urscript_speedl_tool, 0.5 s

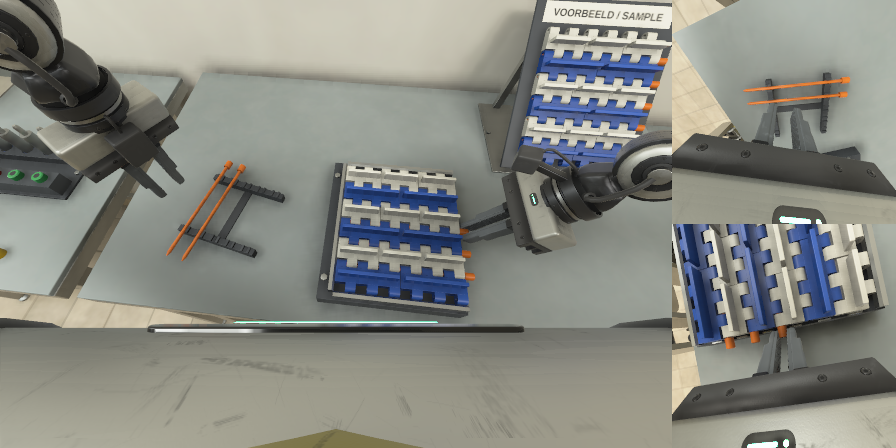R 226 386 184, -49 87 6, 11 0 99, 11. L -251 307 227, 0 100 0, 62 0 78, 21. Base. Head 0 63. Camera 429, 0 89 46, 100 0 0

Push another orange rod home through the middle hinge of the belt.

speedl(in_tool([0.001, -0.001, 0.001, 0.00, 0.00, 0.00]), a=5) # right
rq_move(207) # right
speedl(in_tool([0.000, 0.000, 0.000, 0.00, 0.00, 0.00]), a=5) # left
rq_move(207) # left
set_base([0.000, 0.000, 0.000])
set_head([0.00, 0.00])
